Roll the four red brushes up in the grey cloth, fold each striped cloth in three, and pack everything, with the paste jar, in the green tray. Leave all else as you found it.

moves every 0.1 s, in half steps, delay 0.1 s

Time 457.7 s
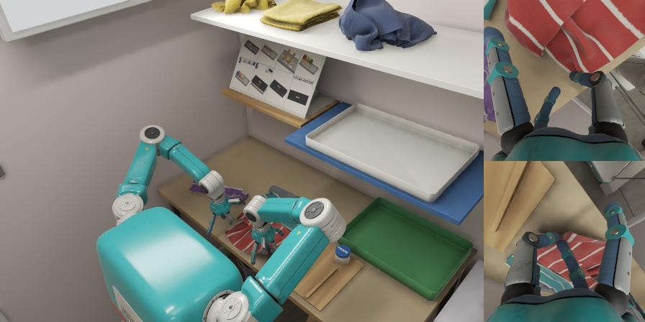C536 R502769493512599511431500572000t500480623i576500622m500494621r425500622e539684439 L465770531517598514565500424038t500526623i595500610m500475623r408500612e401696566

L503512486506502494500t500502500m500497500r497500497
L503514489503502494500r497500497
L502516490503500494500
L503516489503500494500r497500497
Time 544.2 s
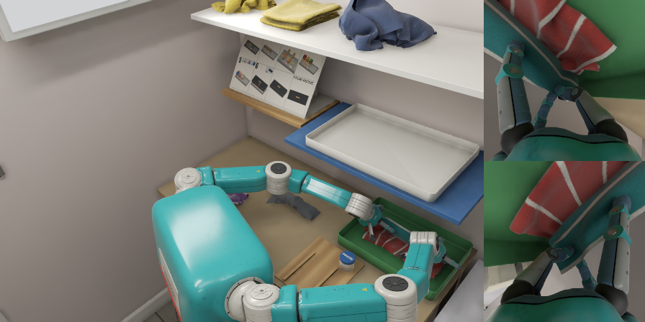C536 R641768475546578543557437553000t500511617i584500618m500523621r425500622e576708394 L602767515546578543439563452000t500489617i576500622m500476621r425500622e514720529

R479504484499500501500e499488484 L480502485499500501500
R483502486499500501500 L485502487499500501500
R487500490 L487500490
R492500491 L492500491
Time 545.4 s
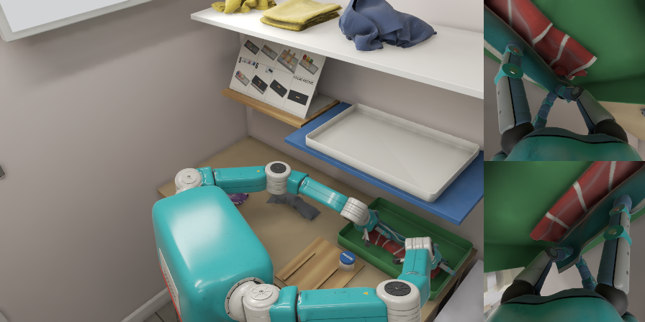C536 R636769471545578543557438553001t500505619i586500617m500520621r420500620e576706389 L598769512545579542438562451001t500495618i580500620m500480621r420500620e514721531

R492494491t500472505m500503503r487500491 L492494491t500525504i514500490r486500490
R489494488t500482502i508500494r489500492 L490494490t500518502i511500492r490500492
R486492488i506500495m500502501r494500496 L486492488m500498501r494500495
R482492487i503500497r497500497 L482492487
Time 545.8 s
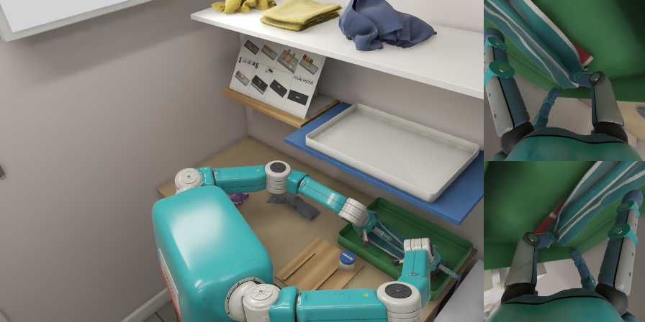C536 R634769469545578543557438553030t500478623i594500611m500522623r404500609e575705387 L596768510545579542438562451030t500521623i596500609m500479623r405500610e514720532

R482490484i503500497 L482490484t500501500
R482488484i502500498r499500499 L482488484
R483484486r497500497 L483484486
R485478487r497500497 L485478487
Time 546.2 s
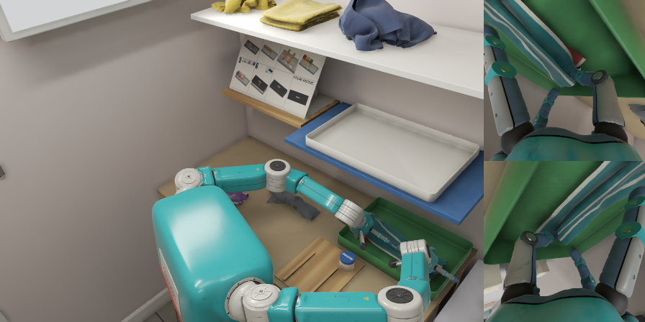C536 R631767466545578543557438553031t500478623i596500609m500522623r406500611e574703382 L592766507545578542438562451031t500522623i596500608m500478623r404500609e514719533

R488472487r497500497 L486472488
R489466491 L489468491
R492464494 L493464493
R496466496 L494464494
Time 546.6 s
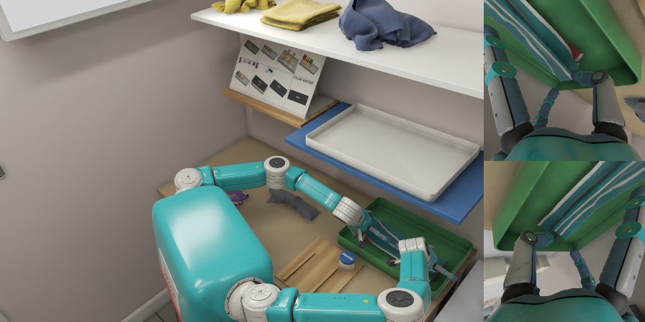C536 R629760464545578543557438553031t500478623i596500608m500522623r406500611e573699379 L590760505545579542438562451031t500522623i596500608m500478623r404500609e514715534

R497472497 L496472499
R497478500 L497478500
R497486500
L499494499
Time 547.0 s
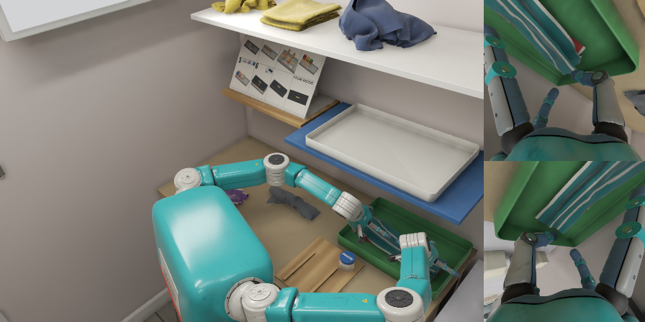C536 R628756464545578543557438553031t500478623i596500608m500522623r406500611e572697378 L590755504545579542438562451031t500522623i596500608m500478623r404500609e514713534

hold
hold
R486494508t500492500m500508500 L486496511t500508500m500491500
R470492518503502500500t500490500m500511500 L473496524501500499500t500510500m500489500
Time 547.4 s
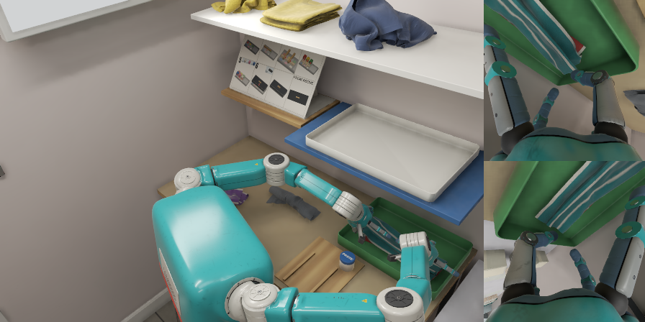C536 R627756464545578543557438553034t500476623i596500608m500524623r406500611e572697378 L589755505545579542438562451034t500524623i596500608m500476623r404500609e513713535

R454488530504504499500m500509500 L460496536503502497500t500509500
R444486534504504499500 L448494541504502499500
R440484536504502499500e500486514 L444494546504502499500
R440484536504504499500t500499500e501488518 L444496546504500499500
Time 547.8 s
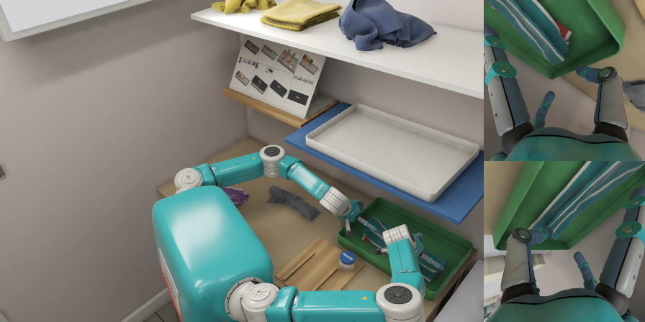C536 R616754471547577544558436550051t500468623i596500608m500532623r406500611e572695380 L579755514547577543439564454052t500533623i596500608m500467623r404500608e509712549

R440486538507504499500e502490520 L447496546504500499500e475506558
R440488538506504500500 L447494546504502499500
R439488534503504503500 L445496544
R437490533500506506500 L444496543e465488556
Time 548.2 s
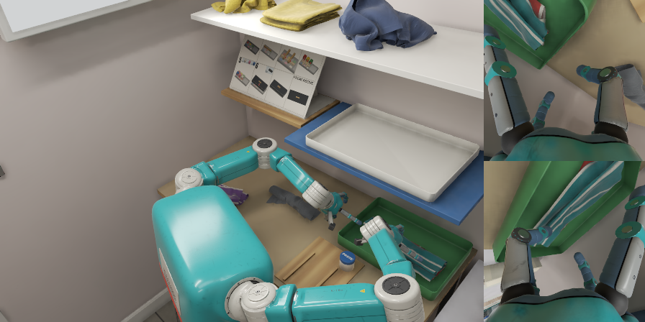C536 R603751480548575545560434545052t500467623i596500608m500532623r406500610e573693386 L567754524549575545439566456053t500533623i596500608m500467623r404500608e503713562

R437494530497506508500 L443498541499500504500e462472553
R434496530497506511500 L441500540496500507500
R434496530497508511500 L441502537494500508500
R434498527496508513500 L440504536494500508500
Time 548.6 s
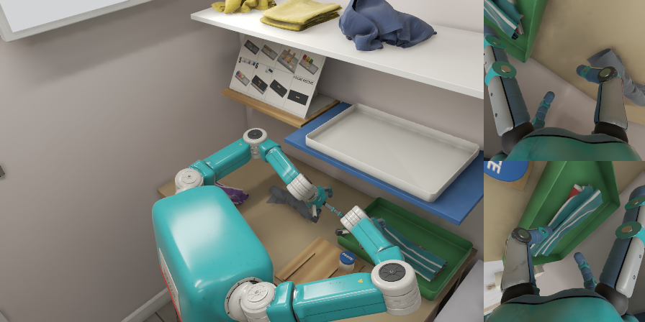C536 R589751486545579541567440543052t500467623i596500608m500532623r406500610e573691394 L554755533546578542436562454053t500533623i596500608m500467623r404500608e494709574

R436496528496508513500 L441504537493500507500
R434496530496508513500 L438504537491498508500
R434498527496508513500 L438504537493498510500
R436498523496508513500 L441504537493500510500
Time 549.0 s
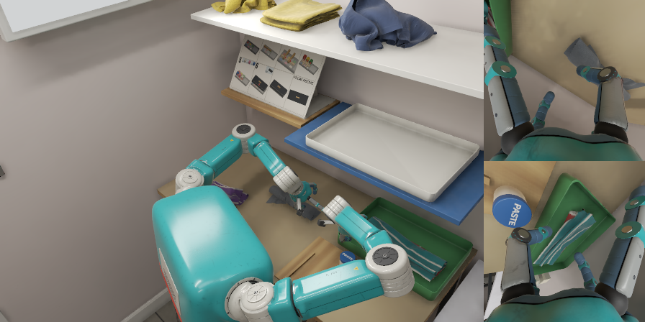C536 R575751492539585536575448541052t500467623i596500608m500532623r406500610e572690405 L541757541541583538433556451053t500533623i596500608m500467623r404500608e482709583

R436502514493508515500 L443502536491500508500
R439506506488510517500 L443502539490500510500
R442508500486510517500e489490538 L450502540486502511500
R445508498486508517500 L454504542483502514500
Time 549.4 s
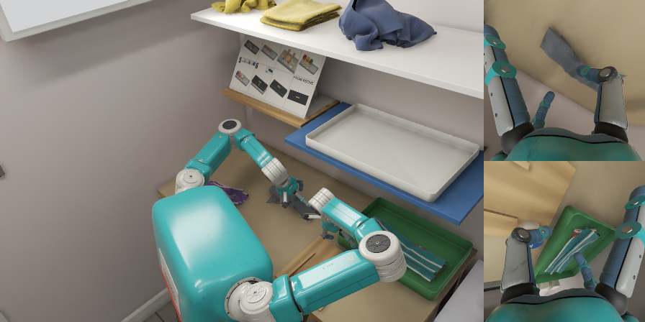C536 R561753494531592526584461539052t500467623i596500608m500532623r406500610e570688414 L529758549535589530429546447053t500533623i596500608m500467623r404500608e467708592

R446510496486508517500 L458504540483500514500e426502530
R448510495484510515500 L461502537481500512500e432504521
R451508498486508514500 L465502533481502512500
R458508499488506514500 L470502529486502511500
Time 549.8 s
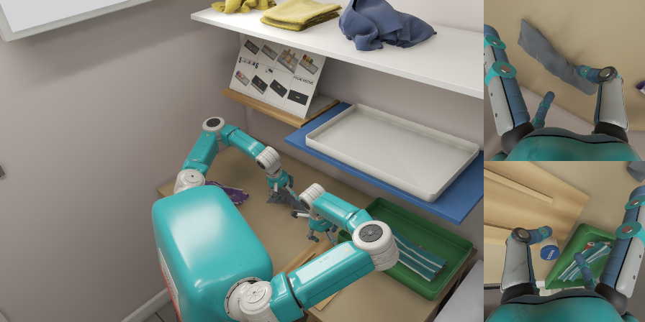C536 R550756493521597514590475537052t500467623i596500608m500532623r406500610e568688421 L520759557526595517425531442053t500533623i596500608m500467623r404500608e452708597

R469504497491506511500 L480498522490500507500
R477502497494504506500 L486498514491500505500
R489500500497502503500 L491498508
hold
